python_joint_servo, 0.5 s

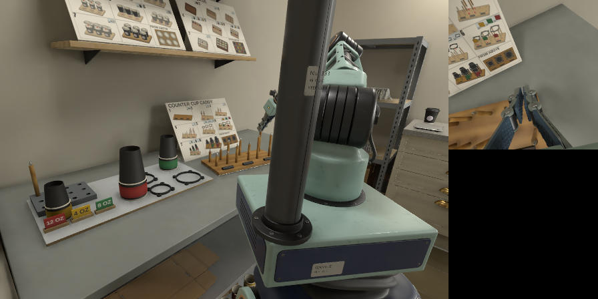R joints 34 65 38 59 -14 34 -38, 809 -117 153, 55 23 -80, 41 -91 1, 4. Torso joints 393. Camera -369 276 445, 93 -16 -33, -16 -99 4
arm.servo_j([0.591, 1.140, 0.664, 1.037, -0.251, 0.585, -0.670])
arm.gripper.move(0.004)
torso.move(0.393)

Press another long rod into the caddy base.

arm.servo_j([0.585, 1.132, 0.660, 1.027, -0.250, 0.609, -0.664])
arm.gripper.move(0.019)
